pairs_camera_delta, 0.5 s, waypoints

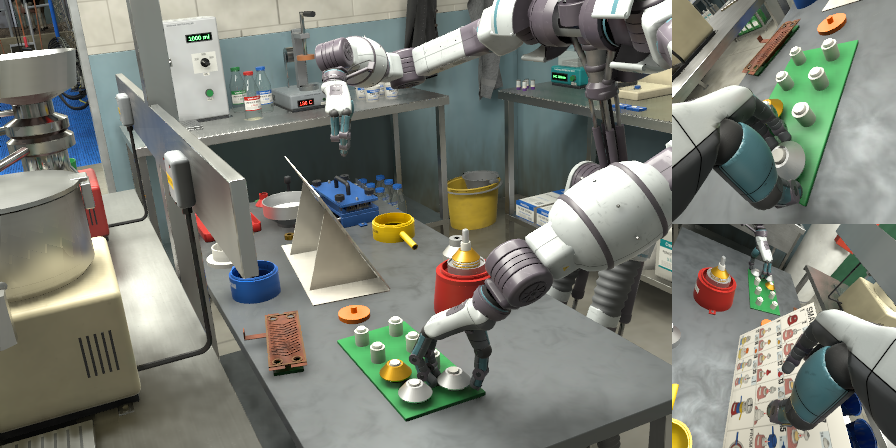R 23 -207 1805, 9 94 34, -11 35 -93, 26, tips 22 26 153, 22 90 155, 9 54 92. L 212 273 1224, 9 94 33, 92 5 -39, 55, tips 21 -20 153, 34 -96 155, 9 -95 155. Base. Camera 716, -9 -94 -34

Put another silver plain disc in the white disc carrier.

R: position x=+0 y=+0 z=+0 grip=+1 thumb thumb_x=+0 thumb_y=+0 thumb_z=+0 index index_x=+0 index_y=+0 index_z=+0 middle middle_x=+0 middle_y=+0 middle_z=+0 | L: position x=-3 y=-36 z=-9 grip=-15 thumb thumb_x=+0 thumb_y=-3 thumb_z=+0 index index_x=-1 index_y=+2 index_z=+0 middle middle_x=+0 middle_y=+2 middle_z=+0 | base forward=+0 left=+0 turn_left=+0.0
